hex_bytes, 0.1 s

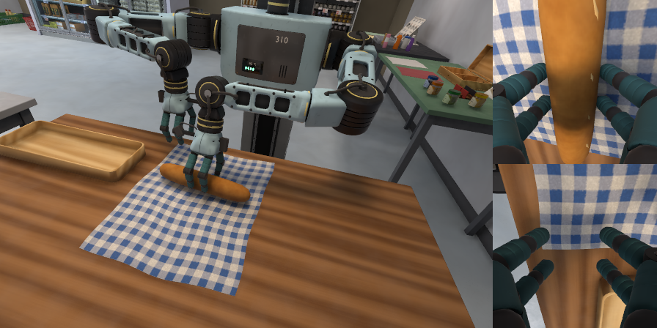R -162 382 640, 1 100 0, -27 0 -96, 46, tips 19 -31 131, 19 31 131, -19 31 131, -19 -31 131. L -72 417 477, -8 97 -24, 33 25 91, 45, tips 19 30 130, 19 -31 131, -19 -31 131, -19 30 131. Base. Camera 452, 5 60 80, 100 -9 0

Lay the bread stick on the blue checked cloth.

8008008008008008009788008008008008008008008008008008008008017FA80B7207F57D7BE6800800800800800800800800800800800800800800800
